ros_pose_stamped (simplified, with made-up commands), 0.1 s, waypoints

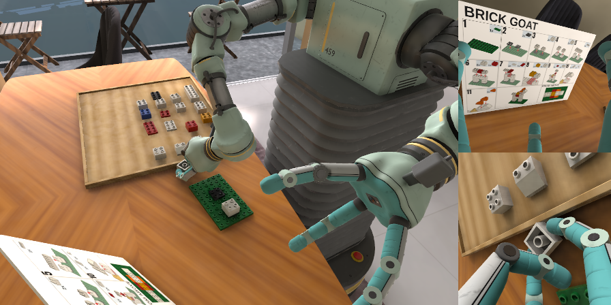R 516 -75 767, 29 -64 -71, -30 65 -70, 37, tips 0 29 102, 22 12 148, -23 12 148. L 539 399 1049, 92 -2 -39, 30 -57 76, 142, tips 0 82 147, 71 -41 147, -71 -41 147. Base. Camera 718 524 1345, -38 -66 -65, -88 47 4
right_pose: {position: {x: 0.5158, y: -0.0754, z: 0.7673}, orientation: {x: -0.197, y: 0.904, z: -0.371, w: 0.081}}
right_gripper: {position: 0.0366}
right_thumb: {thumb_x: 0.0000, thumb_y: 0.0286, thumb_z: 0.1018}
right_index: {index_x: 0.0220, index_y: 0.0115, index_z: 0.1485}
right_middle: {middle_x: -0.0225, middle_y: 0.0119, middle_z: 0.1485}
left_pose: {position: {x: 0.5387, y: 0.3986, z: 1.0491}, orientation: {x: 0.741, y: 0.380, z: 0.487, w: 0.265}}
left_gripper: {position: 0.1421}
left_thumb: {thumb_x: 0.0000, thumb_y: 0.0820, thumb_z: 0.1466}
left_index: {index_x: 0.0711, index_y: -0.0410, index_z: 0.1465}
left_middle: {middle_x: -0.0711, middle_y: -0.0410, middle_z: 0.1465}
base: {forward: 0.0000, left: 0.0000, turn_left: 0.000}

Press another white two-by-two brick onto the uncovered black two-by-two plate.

right_pose: {position: {x: 0.5161, y: -0.0782, z: 0.8004}, orientation: {x: -0.198, y: 0.904, z: -0.370, w: 0.078}}
right_gripper: {position: 0.0224}
right_thumb: {thumb_x: 0.0000, thumb_y: 0.0284, thumb_z: 0.1018}
right_index: {index_x: 0.0187, index_y: 0.0107, index_z: 0.1468}
right_middle: {middle_x: -0.0192, middle_y: 0.0110, middle_z: 0.1468}
left_pose: {position: {x: 0.5388, y: 0.3987, z: 1.0489}, orientation: {x: 0.741, y: 0.380, z: 0.487, w: 0.265}}
base: {forward: 0.0001, left: 0.0006, turn_left: 0.000}
